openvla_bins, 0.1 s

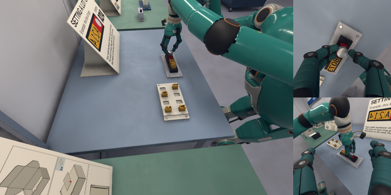R 220 -430 701, -55 76 -33, -77 -31 56, 126, tips 0 -75 146, 12 74 147, -12 74 147. L 125 -249 763, 0 63 78, 86 -40 32, 25, tips 0 23 145, 12 -16 145, -12 -21 147. Base. Camera 495, 0 -64 -77

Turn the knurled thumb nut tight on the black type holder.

128 128 128 128 128 128 255 128 128 128 128 128 128 128 128 128 128 128 128 129 102 94 49 128 128 128 128 128 128 128 128 128 128 128 128
